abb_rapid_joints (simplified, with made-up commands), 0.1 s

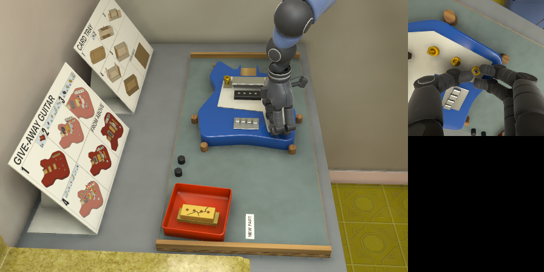R joints 119 40 -119 118 -72 15 40, 673 -207 60, -1 0 -100, -58 81 1, 5, tips 0 -17 159, 15 15 161, -15 6 158. Torso joints 550. Base. Camera 490 762 911, 29 -68 -67, -93 -35 -5
MoveAbsJ [119.1,39.6,-118.9,118.1,-71.6,15.3,39.5], v10, fine, tool0;
g_MoveTo 4.6;
Set_thumb [0.0,-16.7,158.9];
Set_index [15.2,15.0,160.9];
Set_middle [-15.2,5.7,158.0];
Set_torso [550.5];
Set_base [0.0,0.0,0.0];

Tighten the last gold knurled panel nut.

MoveAbsJ [119.1,39.6,-119.0,118.1,-71.5,15.3,36.1], v10, fine, tool0;
g_MoveTo 10.7;
Set_thumb [0.0,-20.7,158.8];
Set_index [15.2,19.0,160.9];
Set_middle [-15.2,9.7,158.0];
